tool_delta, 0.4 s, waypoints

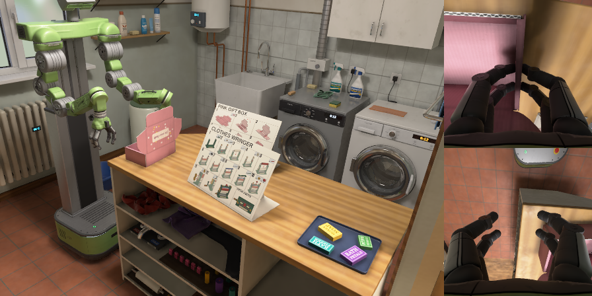R -583 780 1653, 0 100 0, 55 0 84, 66, tips 18 -41 147, 18 41 147, -18 41 147, -18 -41 147. L -288 829 1834, 0 100 0, 54 0 84, 3, tips 18 10 144, 18 -9 145, -18 -10 144, -18 9 145. Base. Camera 1739, 2 43 90, 100 -4 0

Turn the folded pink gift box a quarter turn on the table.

R500500500500500500501t500500500i500500500m500500500r500500500 L501500500500500500497t500474483i500538472m500536474r500462472 B507408580
